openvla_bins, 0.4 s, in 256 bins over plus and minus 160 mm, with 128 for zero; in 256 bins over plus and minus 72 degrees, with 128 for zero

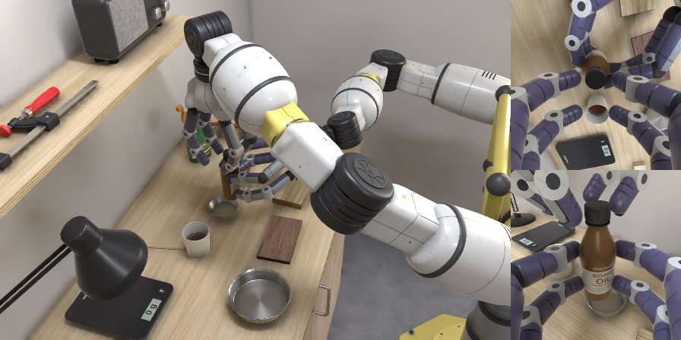R -59 24 1391, -92 40 -5, -29 -58 76, 43, tips 30 -32 233, 29 37 234, -29 36 234, -29 -31 233. L -88 -35 1314, 4 78 62, 81 34 -48, 42, tips 29 34 234, 29 -34 235, -29 -34 234, -29 34 234. Camera 1017, -4 -78 -62

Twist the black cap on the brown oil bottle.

128 128 128 128 128 128 36 128 128 128 128 128 128 128 128 128 128 128 128 128 129 129 128 127 127 53 128 128 128 128 128 128 128 128 128 128 128 128
